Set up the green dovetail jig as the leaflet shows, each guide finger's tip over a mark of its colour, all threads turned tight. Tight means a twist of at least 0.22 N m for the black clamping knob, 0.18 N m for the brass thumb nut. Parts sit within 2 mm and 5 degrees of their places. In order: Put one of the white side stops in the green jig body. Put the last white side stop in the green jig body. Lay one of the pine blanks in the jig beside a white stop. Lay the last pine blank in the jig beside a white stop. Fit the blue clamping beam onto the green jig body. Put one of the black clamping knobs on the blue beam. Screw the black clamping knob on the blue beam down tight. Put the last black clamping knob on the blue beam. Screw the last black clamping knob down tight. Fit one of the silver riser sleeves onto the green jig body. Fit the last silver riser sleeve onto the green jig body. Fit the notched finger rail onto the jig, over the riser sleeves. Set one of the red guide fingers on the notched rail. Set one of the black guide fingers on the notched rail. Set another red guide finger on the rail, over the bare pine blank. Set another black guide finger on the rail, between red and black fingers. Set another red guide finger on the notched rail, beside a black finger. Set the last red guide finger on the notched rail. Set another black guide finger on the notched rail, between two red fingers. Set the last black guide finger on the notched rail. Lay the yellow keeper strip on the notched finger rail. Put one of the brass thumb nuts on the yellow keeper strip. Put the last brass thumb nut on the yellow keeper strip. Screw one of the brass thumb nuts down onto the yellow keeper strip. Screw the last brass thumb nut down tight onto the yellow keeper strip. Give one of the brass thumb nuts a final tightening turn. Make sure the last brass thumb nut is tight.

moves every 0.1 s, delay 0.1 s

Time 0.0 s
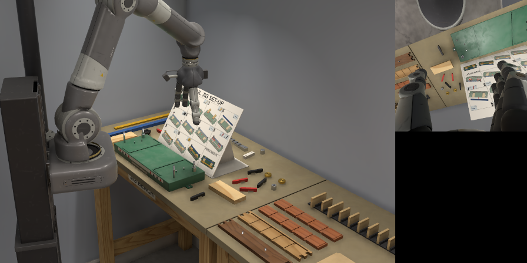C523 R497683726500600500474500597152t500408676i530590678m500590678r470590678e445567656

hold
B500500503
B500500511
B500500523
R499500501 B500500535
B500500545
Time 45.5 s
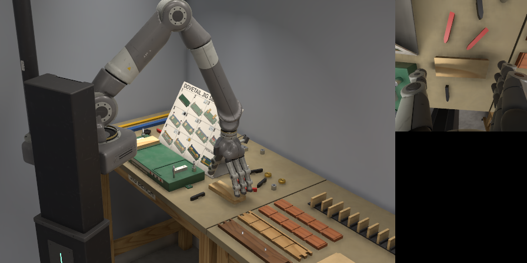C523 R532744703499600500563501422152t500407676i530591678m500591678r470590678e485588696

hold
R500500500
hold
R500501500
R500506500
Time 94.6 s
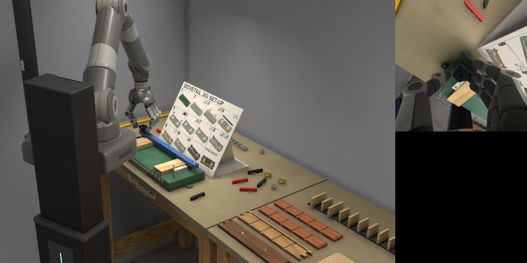C523 R442733808500600500599499483046t500465676i530533678m500534678r470533678e428592741

R500500500500448501500
R501500499500448500500
R500500499500448500500
R499500500500449500500
R500500500500449500500
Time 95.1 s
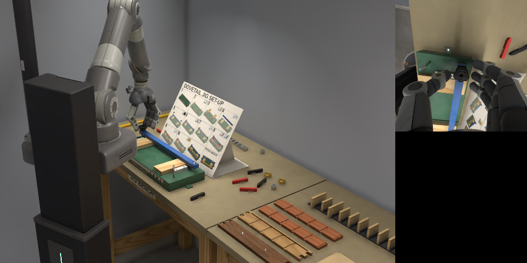C523 R442733808500600500567500575046t500465676i530533678m500534678r470533678e439592740

R501500500500448500500
R501500500500448500500
R500500500499449500500
R500500500499449500500
R500500500500448500500
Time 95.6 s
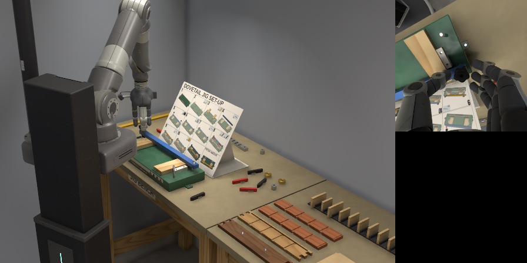C523 R442733808500600500473500596046t500465676i530533678m500534678r470533678e448594738

R500500499500448500500
R500500499500449500500
R500500500500449500500
R500500500500448500500
R500500500500448500500e519509497
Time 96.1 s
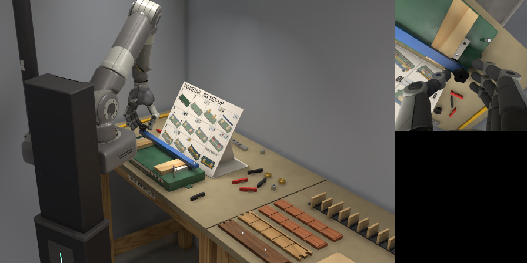C523 R442733808500600500404500528046t500465676i530533678m500534678r470533678e457597737

R500500500499449500500
R501501500500449500500
R500502500500448500500
R500503500500460500500
R500501501500482500500
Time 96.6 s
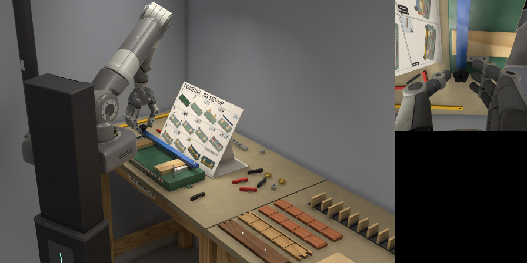C523 R442733808500600500425500434046t500465676i530533678m500534678r470533678e466602735

hold
hold
hold
Rt500508500i500492500m500492500r500495500
Rt500510500i500491500m500490500
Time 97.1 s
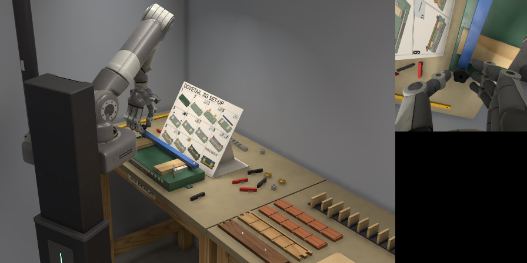C523 R442733808500600500437500423046t500465676i530533678m500534678r470533678e467602735

Rt500504500i500496500m500496500r500495500
Rt500499500i500496500m500495500r500495500
Rm500501500r500495500
Rt500506499i500498500m500498500r500499500
Rt500516495i500495498m500493498r500495498
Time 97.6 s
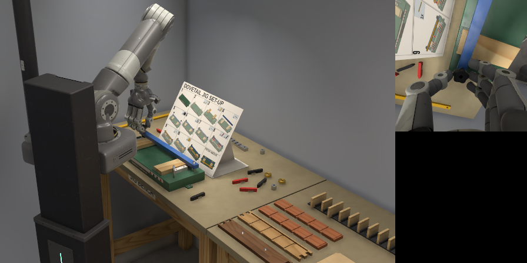C523 R442733808500600500437500423035t500469676i530524678m500527678r470525678e467602735

Rt500525491i500490496m500488496r500491496
R499500499500511500500t500523491i500490497m500487496r500491497
R499500498500532500500t500520493m500485496
R498500498500546500500t500516494i500499500m500485496r500499500
R498500498500551500500t500513496i500502501m500488497r500502501
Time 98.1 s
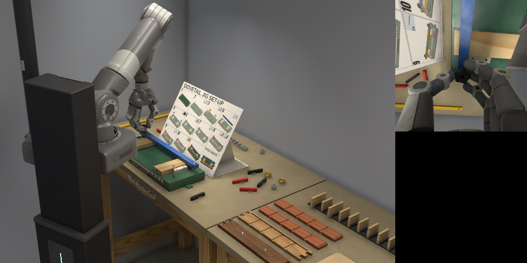C523 R443734809500600500415500447030t500475675i530514674m500528678r470516675e466602736

R497500498500552500500t500510497i500504502m500490498r500503502
R497500499500553500500t500509498i500504502r500504502
R498500499500553500500t500508498i500503501m500491498
R498500500500553500500t500507498i500503501m500492499r500503501
R498500500500553500500t500506498m500493498e486495503
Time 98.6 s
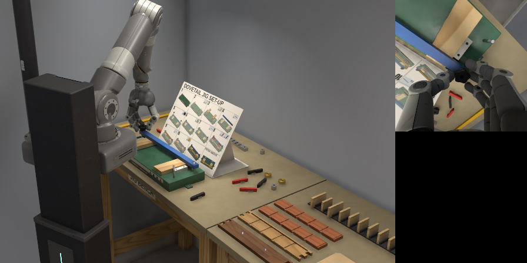C523 R443733808500600500409500542031t500474676i530518676m500528678r470520677e458597737

R498500500500552500500t500505498i500502500m500492498r500502500
R499500501500552500500i500502500r500502500
R499500501500552500500
R499500500500552500500t500508498i500499500m500491498r500499500
R500500500500552500500t500511497i500498500m500490498
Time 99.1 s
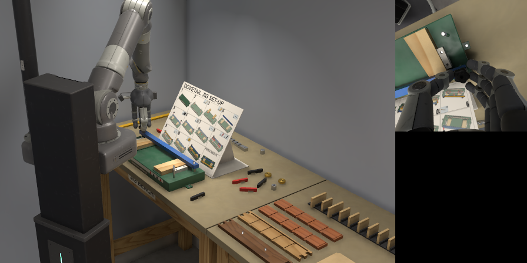C523 R442733808500600500488500599031t500473676i530521677m500527678r470523677e449595739

R500500500500552500500t500512496i500497499m500490497r500497499
R500500501500552500500m500489497
R501500501500552499500t500510497i500499500
R501500501500552499500t500509497
R501500500500552500500t500508498i500501501m500490498r500501501
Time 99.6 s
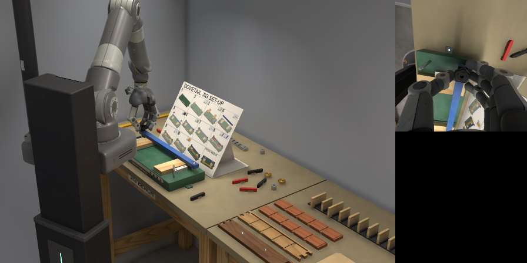C523 R442734808500600500578500563030t500474675i530518676m500528678r470520676e438593740

R501500500500552500500
R501500500500552500500t500507498
R501500499500551500500t500507498i500501500m500492498e484501502
R501500499500552500500t500506498m500493498r500501500
R501500499500552500500t500505498i500502500
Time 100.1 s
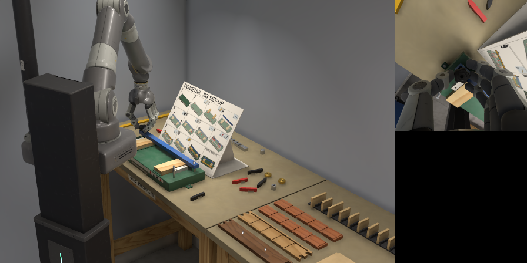C523 R442733809500600500595500467031t500473676i530519677m500527679r470521677e428593742

R501500499500552500500t500505499
R500500498499552500500t500507498m500492498
R500500498499551500500t500509498i500499500r500499500
R500500499500551500500m500492498
R500500499500542500500
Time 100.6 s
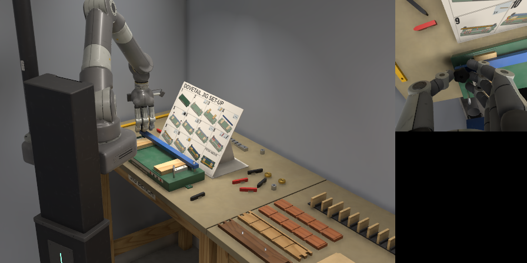C523 R442733809500600500523500403031t500473676i530520677m500527678r470522677e416595743

R500500498500520500500t500508498
Rt500507498m500493498r500501500
R500500498499500500500t500506498i500501500m500494498
Rt500505498r500502500
Ri500502500
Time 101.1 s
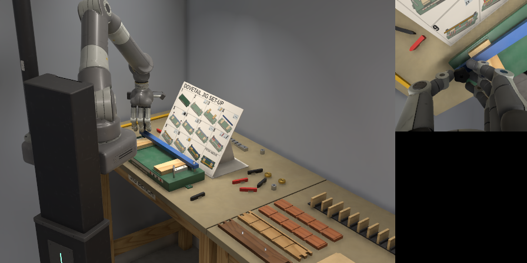C523 R443733809500600500494500400031t500473676i530520677m500527679r470522677e411596744

Rt500503499i500501500m500497499
Rt500501500i500499500m500499500r500499500
Rt500499500i500501500m500502500r500501500
R499500499t500498500i500502500m500503500r500502500
Rt500497500i500504500m500504500r500504500
Rt500494500i500509501m500507500r500508501
Rt500493500i500510501m500504500r500508501
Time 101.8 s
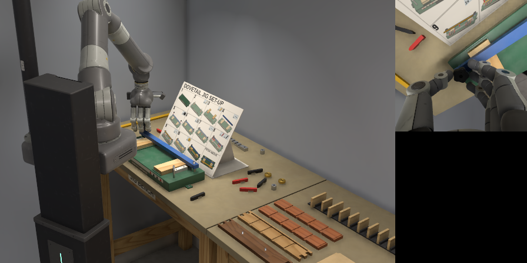C523 R442733808500600500494500400038t500469676i530524677m500531679r470525677e411596744

Rt500496500
Rr500503500
Rt500500499i500502500r500502500
R500499500500490500500
R500498500500469500500
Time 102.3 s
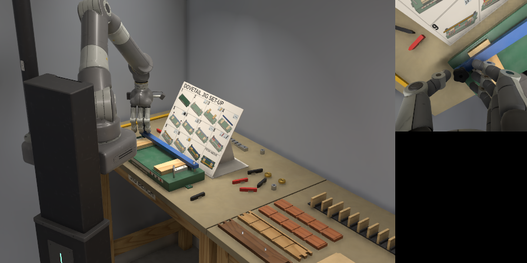C523 R442733808500600500497500400046t500464676i530533678m500534679r470533678e411596744

R501498500500453500500e522492495
R501499500501448500500
R501499500501449500500
R500500500500448500500
R499499500500448500500
